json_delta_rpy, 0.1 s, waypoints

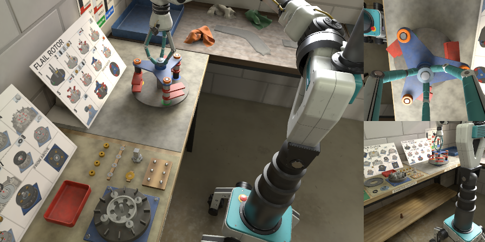R 574 -200 978, 0 0 -100, 92 -40 0, 30, tips 0 -21 198, 23 8 199, -13 13 198. Base. Camera 234 673 1624, 18 -66 -73, -95 -31 5

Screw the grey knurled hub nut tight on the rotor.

{"arm": {"position": {"x": 0.5, "y": 3.9, "z": 0.6}, "rotation": {"roll": 0.0, "pitch": 0.1, "yaw": -34.3}, "grip": 0.08, "thumb": {"thumb_x": 0.0, "thumb_y": 26.9, "thumb_z": -9.5}, "index": {"index_x": -41.9, "index_y": -13.6, "index_z": -17.0}, "middle": {"middle_x": 27.0, "middle_y": -24.5, "middle_z": -14.5}}, "base": {"forward": -0.1, "left": 0.5, "turn_left": 0.0}}
